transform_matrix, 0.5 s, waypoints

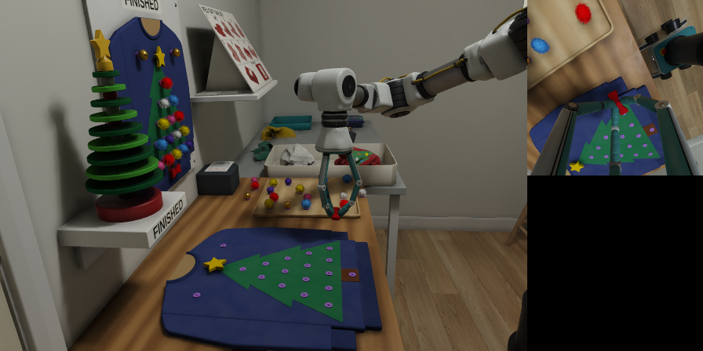R 460 -125 897, 2 11 -99, -50 86 9, 6, tips 0 -5 198, 15 9 199, -5 3 199. Base. Camera 466 717 1281, 17 -93 -32, -98 -16 -6
matrix: -0.868 -0.495 0.018 0.460 -0.491 0.864 0.113 -0.125 -0.071 0.090 -0.993 0.897; gripper: 0.006; thumb: 0.000 -0.005 0.198; index: 0.015 0.009 0.199; middle: -0.005 0.003 0.199
base: 0.000 0.000 0.000

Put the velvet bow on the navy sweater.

matrix: -0.868 -0.496 0.018 0.437 -0.491 0.863 0.116 0.013 -0.073 0.092 -0.993 0.892; gripper: 0.000; thumb: 0.000 0.002 0.196; index: 0.004 0.001 0.195; middle: 0.005 -0.002 0.195
